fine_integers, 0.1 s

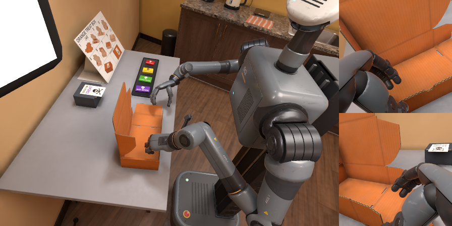R 409 -220 82, -3 74 -68, 98 16 13, 60, tips 17 8 123, 27 85 125, 6 85 125, -16 85 121. L 392 62 107, -4 -31 -95, -100 -3 5, 34, tips 17 -22 124, 26 -72 124, 6 -72 124, -15 -72 121. Base. Camera 400 525 804, -4 -69 -73, -99 -7 12
40907,-22006,8208,-15503,-19291,-8240,6019,1697,800,12350,2700,8451,12453,560,8486,12475,-1600,8504,12119,39235,6213,10657,20731,-19954,2739,3354,1712,-2203,12369,2581,-7201,12448,560,-7213,12450,-1485,-7227,12098,0,0,0

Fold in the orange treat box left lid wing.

40838,-22006,8240,-15503,-19293,-8248,6032,1686,753,12343,2666,8502,12426,560,8504,12478,-1629,8497,12123,39008,5934,9653,20733,-19958,2748,3337,1717,-2218,12366,2563,-7209,12445,560,-7221,12448,-1520,-7219,12102,2,0,-2
